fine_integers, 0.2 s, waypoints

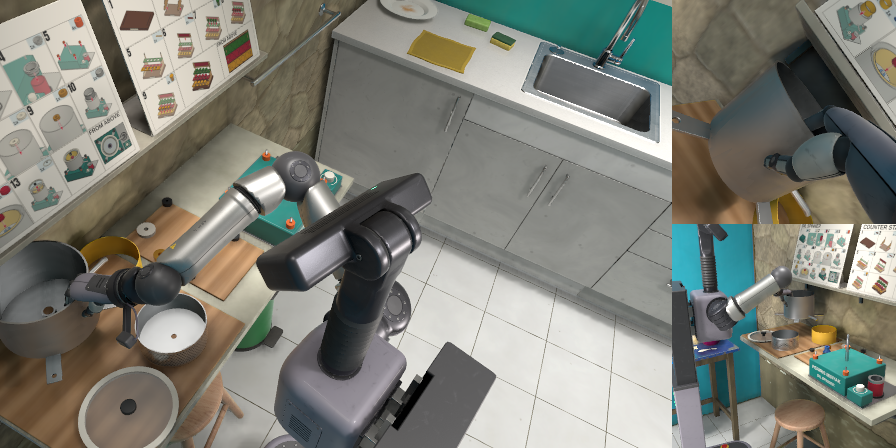R 482 165 194, 30 15 -94, 85 41 34, 0, tips 13 33 105, 18 45 104, 3 44 104, -10 44 102. Base. Camera -66 347 1020, 31 -60 -74, -79 -60 16
48236,16464,19395,15532,24829,4334,0,1306,3311,10485,1807,4452,10420,312,4387,10442,-1022,4426,10246,0,0,0

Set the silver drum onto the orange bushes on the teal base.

46248,9559,18817,15594,24698,4359,0,1585,5664,9421,1732,3735,10138,350,3995,10226,-965,3959,10042,4,1,0
